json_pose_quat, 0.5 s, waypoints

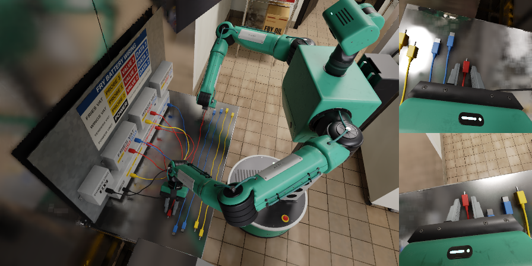R 467 -322 16, -16 -60 -79, -97 26 0, 28. L 639 348 16, 15 59 -79, 97 -25 0, 28. Base. Camera 558 693 1043, -3 -61 -79, -100 -2 5
{"right": {"position": [0.467, -0.322, 0.016], "rotation": [0.258, 0.576, -0.749, 0.199], "gripper": 0.028}, "left": {"position": [0.639, 0.348, 0.016], "rotation": [0.198, -0.749, -0.579, -0.255], "gripper": 0.028}, "base": [0.000, 0.000, 0.000]}

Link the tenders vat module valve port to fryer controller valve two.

{"right": {"position": [0.468, -0.322, 0.016], "rotation": [0.256, 0.576, -0.750, 0.199], "gripper": 0.000}, "left": {"position": [0.640, 0.348, 0.016], "rotation": [0.197, -0.749, -0.579, -0.255], "gripper": 0.000}}
